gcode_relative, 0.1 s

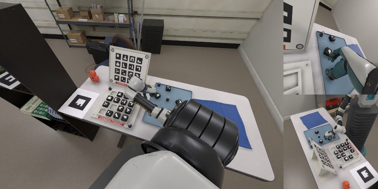R 322 -484 81, -6 2 -100, -31 -95 0, 32, tips 15 24 124, 24 70 125, 6 71 125, -10 40 66, -21 39 59. Base. Head -50 51. Camera 42 -63 732, 40 -48 -78, -77 -64 0

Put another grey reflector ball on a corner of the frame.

G91 G1 X-19.7 Y-21.2 Z-0.4 A-0.3 B-0.6 C-3.3 S30.2
M100 (thumb) -0.8 -2.8 0.8
M100 (index) 1.0 0.6 0.8
M100 (middle) 0.0 1.6 0.9
M100 (ring) 1.0 0.0 0.7
M100 (little) 0.0 0.2 1.6
